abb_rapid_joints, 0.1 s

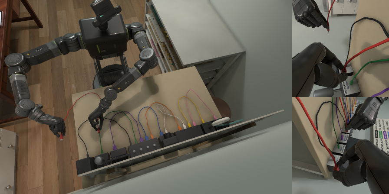R joints 122 70 -106 82 139 -43 -115, 653 -380 99, 78 1 -63, 1 100 3, 4, tips 16 33 125, 16 59 127, 7 45 62, -10 43 56, -22 42 51. L joints 119 1 -109 73 62 -23 -5, 672 -180 81, 77 -8 -63, 4 100 -8, 0, tips 15 -36 125, 16 -58 126, 6 -45 62, -10 -43 56, -22 -42 51. Torso joints 130. Base. Camera 954 -30 997, -39 18 -90, 30 95 6
T_ROB_R: MoveAbsJ [121.6,70.1,-106.0,82.3,139.2,-43.0,-114.9], vmax, fine, tool0;
T_ROB_R: g_MoveTo 3.8;
T_ROB_R: Set_thumb [16.0,33.4,124.7];
T_ROB_R: Set_index [15.9,59.5,126.7];
T_ROB_R: Set_middle [6.8,45.0,62.2];
T_ROB_R: Set_ring [-10.4,43.0,55.7];
T_ROB_R: Set_little [-21.9,42.2,50.5];
T_ROB_L: MoveAbsJ [119.1,0.7,-109.0,72.6,61.8,-22.6,-5.2], vmax, fine, tool0;
T_ROB_L: g_MoveTo 0.1;
T_ROB_L: Set_thumb [15.4,-36.4,124.6];
T_ROB_L: Set_index [15.7,-57.6,126.2];
T_ROB_L: Set_middle [6.3,-45.4,62.3];
T_ROB_L: Set_ring [-10.4,-43.1,55.5];
T_ROB_L: Set_little [-22.0,-42.2,50.6];
Set_torso [130.3];
Set_base [0.0,0.0,0.0];

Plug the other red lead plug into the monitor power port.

T_ROB_R: MoveAbsJ [121.5,70.0,-106.0,82.3,139.1,-42.9,-114.8], vmax, fine, tool0;
T_ROB_R: g_MoveTo 0.0;
T_ROB_R: Set_thumb [16.8,44.1,121.5];
T_ROB_R: Set_index [17.5,48.2,123.4];
T_ROB_R: Set_middle [6.8,45.0,62.1];
T_ROB_R: Set_ring [-10.8,43.3,56.3];
T_ROB_R: Set_little [-22.2,42.1,50.3];
T_ROB_L: MoveAbsJ [119.1,0.8,-109.1,72.5,61.9,-22.4,-5.3], vmax, fine, tool0;
T_ROB_L: g_MoveTo 0.0;
T_ROB_L: Set_thumb [16.1,-47.4,121.2];
T_ROB_L: Set_index [17.0,-47.1,122.9];
T_ROB_L: Set_ring [-10.7,-43.4,56.1];
T_ROB_L: Set_little [-22.2,-42.4,50.4];
Set_base [1.6,1.6,0.0];
